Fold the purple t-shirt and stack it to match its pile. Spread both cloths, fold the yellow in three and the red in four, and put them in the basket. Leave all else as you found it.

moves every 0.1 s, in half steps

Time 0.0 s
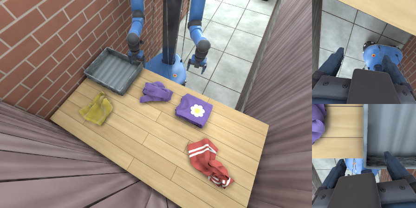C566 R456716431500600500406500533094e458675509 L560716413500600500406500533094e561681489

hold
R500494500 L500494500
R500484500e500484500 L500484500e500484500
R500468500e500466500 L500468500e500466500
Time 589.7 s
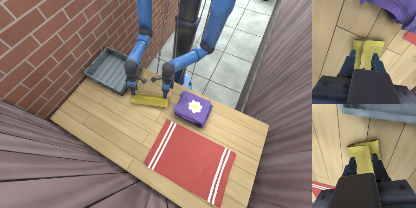C566 R450726376496598481522519596042e472674464 L505727369496598480478479405040e572676429

R500530479524500494500 L492522464527500495500
R500528484522500495500 L495520469524500494500
R500524491514500497500 L498520483516500496500
R502522499506500499500 L500522496508500498500
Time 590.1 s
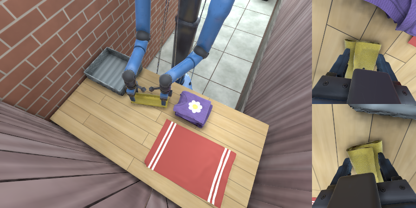C566 R450732372500600497522503597066e469671451 L504733363500600497478497403066e562676420

R501522502502500499500 L500522500
R501522502502500499500 L501522502502500499500
R500524500503500501500 L501524502
R500524500503500501500 L500524500503500501500
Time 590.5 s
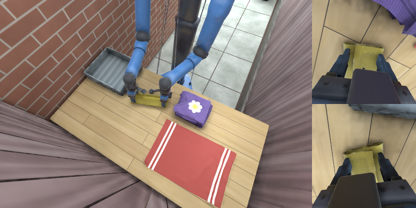C566 R450738372500600499522501597066e469670450 L504738363501600499478499402066e561675419

R500514500502500499500
L500504500
hold
hold
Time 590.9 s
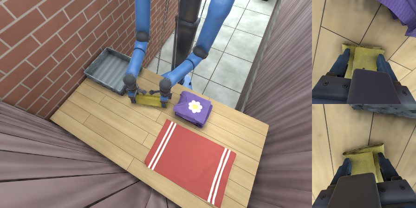C566 R450739372500600500522500597066e469670449 L504739362500600499478499402066e561675418

hold
hold
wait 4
L501504502
hold
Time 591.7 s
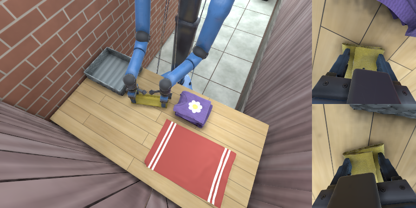C566 R450739372500600500522500597066e469670449 L504739362500600499478499402066e561675418

L501502502
hold
R498502501502500499506 L501502502502500499506
R499502503 L500502504
R501504506500500500512 L502502508502500499512
R502504508 L503502510
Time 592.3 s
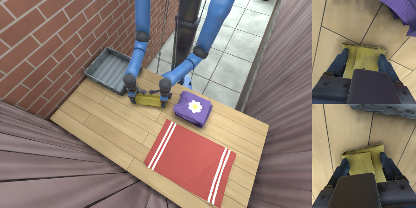C566 R450739372500600499522500597078e469670450 L504740363500600500478500402078e561675419

R500500509503500501506 L502502508500500500506
R500500509 L502502508
R502502508 L501500506
L500502504
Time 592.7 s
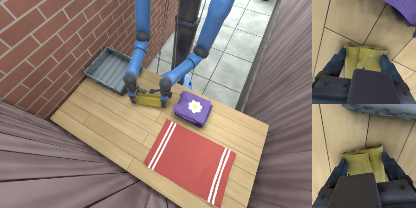C566 R450740374500600500522500597084e469671451 L504740365500600499478500402084e562676420

R501502502
R501504502
L500502500
hold
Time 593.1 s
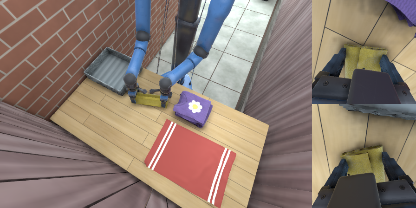C566 R451740374500600500522500597084e469671451 L504740365500600499478500402084e562676420

hold
R500476500 L500476500502502499500
R500452500499502498500 L500452500
R500444500 L500442500
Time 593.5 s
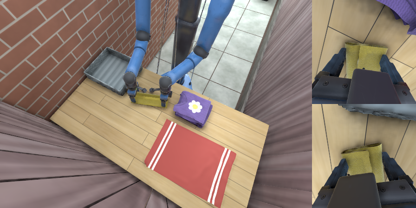C566 R451735374500600500523500597084e469671452 L504735365501600500477500403084e562676420

R497444504498502501460 L504442495500502500460
R477442517493508504460 L520442473495508503460
R459440533488516504460 L537442451488516507460
R450442543485518506500 L547442440485518506500
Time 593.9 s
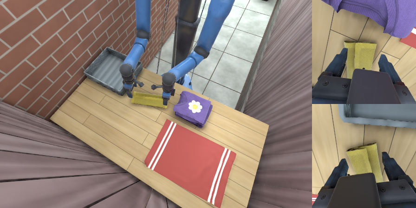C566 R446722378498600495529506595078e469673458 L508722359497600496471495404070e563676420

R449442544485518506462 L549440439484518504470
R449442544485520506500 L547440440484520504500
R449440544486520508500 L546442439482520505500
R448440542486520508500 L546442439482518505500
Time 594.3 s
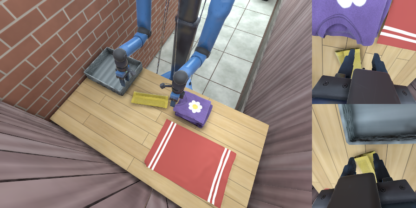C566 R435709388492598483542518589040e470675468 L519709346492598484458482411043e564676419

R453446539485518506500 L542446443485516506500
R470468525491510505500 L527466465490510503500
hold
hold
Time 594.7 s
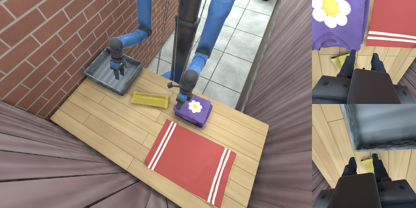C566 R428701394487597477548526583040e471676472 L525701338487597478451475416040e565676417

hold
hold
hold
hold
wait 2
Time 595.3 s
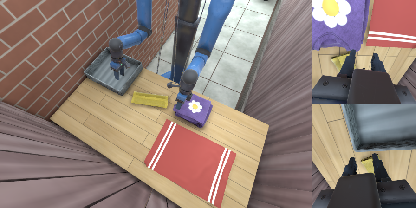C566 R428702393487597477548526584040e471676471 L525702338488597478452475416040e565676417

B500504500
B500511500
B501519500
B502527500
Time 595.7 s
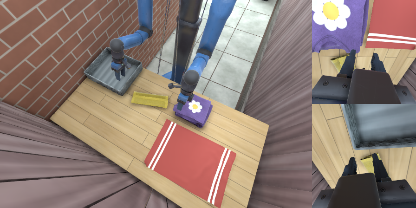C566 R430702392488597477548526584040e475676469 L526701337488597478452475416040e568676415

B502535500
R505498497 B502541500
B502546500
B502550500
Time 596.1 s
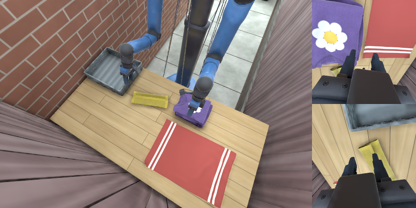C566 R446702382487597477548526584040e489676460 L543702326488597478452475416040e583676405

B502554500
B503557500
B503559500
B503560500
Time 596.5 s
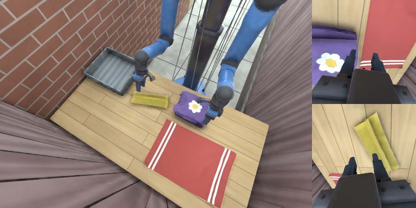C566 R467702368487597477548526584040e510676446 L564702312488597478452475416040e604676391

B502561500
B502560500
B503557500
B503554501
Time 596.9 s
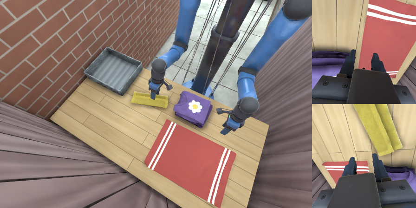C566 R490701354487597478548526584040e533676432 L586702298488597478452475416040e626676377

B502550501
B502545500
L498498501 B502539499
B502533500
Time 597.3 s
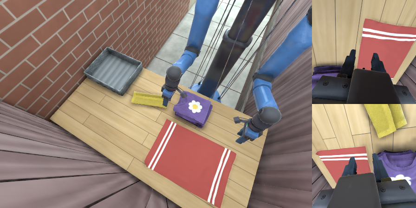C566 R507701342487597478548526584040e550676421 L604702287487597478452475416040e643676366

B501526500
B501518500
B500510500
hold
